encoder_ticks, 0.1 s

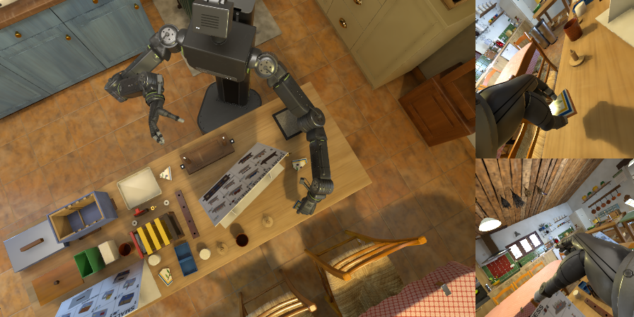R joints 74 35 -37 129 35 -66 119, 489 -23 1331, 37 92 -11, 90 -32 29, 81, tips 13 -10 103, 18 89 104, 3 90 105, -11 90 102, -24 88 86. L joints 49 58 -27 56 75 -65 -28, 585 545 917, 0 0 -100, -99 15 0, 22, tips 13 -15 104, 14 -62 105, 5 -38 53, -8 -34 48, -18 -34 44. Torso joints 700. Base. Camera 667 259 2203, -17 -5 -98, -28 96 0
2894,2445,1624,3515,2443,1296,3401,81,13,-10,103,18,89,104,3,90,105,-11,90,102,-24,88,86,2602,2711,1746,2684,2897,1305,1730,22,13,-15,104,14,-62,105,5,-38,53,-8,-34,48,-18,-34,44,700,0,0,2048

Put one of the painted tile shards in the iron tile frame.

2892,2449,1626,3516,2445,1298,3401,81,13,-10,103,18,89,104,3,90,105,-11,90,102,-24,88,86,2601,2712,1746,2689,2895,1305,1735,7,15,-37,99,16,-41,99,5,-37,54,-8,-34,48,-18,-34,44,700,1,-5,2054
